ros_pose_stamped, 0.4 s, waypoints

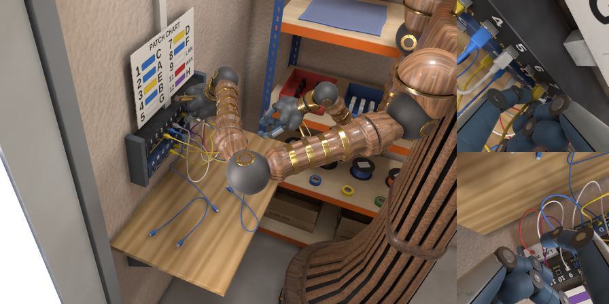R 516 -9 284, 70 2 -71, 68 29 68, 0, tips 0 21 148, 27 0 179, 0 -24 105, -27 0 179. L 780 80 322, 55 -21 -81, 83 7 55, 0, tips 0 -21 146, 12 -4 180, 0 25 105, -9 -4 178. Base. Camera 266 1226 1254, 22 -72 -66, -94 -34 5
right_pose: {position: {x: 0.5158, y: -0.0093, z: 0.2843}, orientation: {x: 0.550, y: 0.744, z: 0.233, w: 0.300}}
right_gripper: {position: 0.0000}
right_thumb: {thumb_x: 0.0000, thumb_y: 0.0209, thumb_z: 0.1477}
right_index: {index_x: 0.0274, index_y: 0.0003, index_z: 0.1788}
right_middle: {middle_x: 0.0001, middle_y: -0.0244, middle_z: 0.1046}
right_ring: {ring_x: -0.0274, ring_y: 0.0001, ring_z: 0.1787}
left_pose: {position: {x: 0.7805, y: 0.0799, z: 0.3215}, orientation: {x: 0.671, y: 0.673, z: 0.128, w: 0.283}}
left_gripper: {position: 0.0000}
left_thumb: {thumb_x: 0.0000, thumb_y: -0.0210, thumb_z: 0.1459}
left_index: {index_x: 0.0125, index_y: -0.0045, index_z: 0.1802}
left_middle: {middle_x: 0.0000, middle_y: 0.0247, middle_z: 0.1045}
left_ring: {ring_x: -0.0090, ring_y: -0.0044, ring_z: 0.1781}
base: {forward: 0.0000, left: 0.0000, turn_left: 0.000}

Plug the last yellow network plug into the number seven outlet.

right_pose: {position: {x: 0.5164, y: -0.0093, z: 0.2840}, orientation: {x: 0.550, y: 0.744, z: 0.232, w: 0.300}}
right_thumb: {thumb_x: 0.0000, thumb_y: 0.0258, thumb_z: 0.1442}
right_index: {index_x: 0.0270, index_y: 0.0002, index_z: 0.1786}
right_middle: {middle_x: 0.0001, middle_y: -0.0257, middle_z: 0.1114}
right_ring: {ring_x: -0.0279, ring_y: 0.0003, ring_z: 0.1794}
left_pose: {position: {x: 0.7952, y: 0.0810, z: 0.3217}, orientation: {x: 0.670, y: 0.673, z: 0.131, w: 0.285}}
left_thumb: {thumb_x: 0.0000, thumb_y: -0.0260, thumb_z: 0.1410}
left_index: {index_x: -0.0010, index_y: 0.0009, index_z: 0.1732}
left_middle: {middle_x: 0.0000, middle_y: 0.0253, middle_z: 0.1106}
left_ring: {ring_x: 0.0030, ring_y: 0.0058, ring_z: 0.1690}
